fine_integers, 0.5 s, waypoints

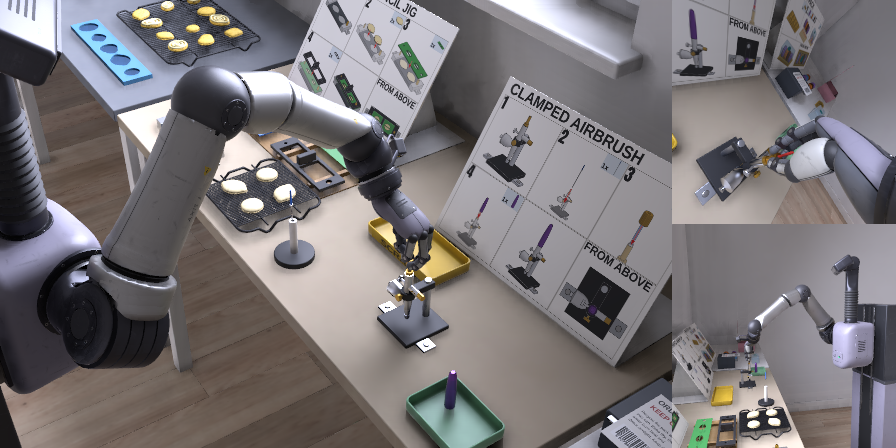R 517 -219 140, 0 0 -100, 4 -100 0, 3, tips 13 30 104, 20 45 105, 5 46 105, -8 34 50. Base. Camera -240 -892 972, 53 59 -61, 74 -68 -1
51691,-21898,13993,-31404,-577,-10,286,1263,3029,10427,2014,4508,10520,497,4641,10471,-808,3381,4997,0,0,0

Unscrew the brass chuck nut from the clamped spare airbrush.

51464,-21853,14029,-25349,-18554,-12,6,1267,3794,10185,1913,4324,10456,494,4473,10372,-810,3501,4763,4,-2,3
